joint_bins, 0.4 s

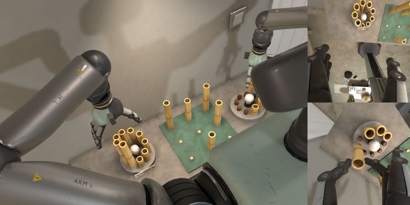R joints 97 50 -124 78 -62 10 -17, 567 -421 1022, 0 1 -100, -73 69 0, 25, tips 0 -24 145, 23 84 143, 0 19 146, -23 78 145. L joints 147 49 -133 123 -75 31 -116, 438 282 1294, 0 0 -100, 0 -100 0, 126, tips 0 76 145, 23 -74 147, 0 -74 147, -23 -74 147. Torso joints 931. Base. Camera -39 272 1953, 60 -17 -78, -44 -89 -15

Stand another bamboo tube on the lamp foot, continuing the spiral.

127 141 126 139 131 123 122 22 128 128 128 128 128 128 128 128 128 128 128 128 128 128 128 128 128 128 128 255 128 128 128 128 128 128 128 128 128 128 128 128 128 128 128 128
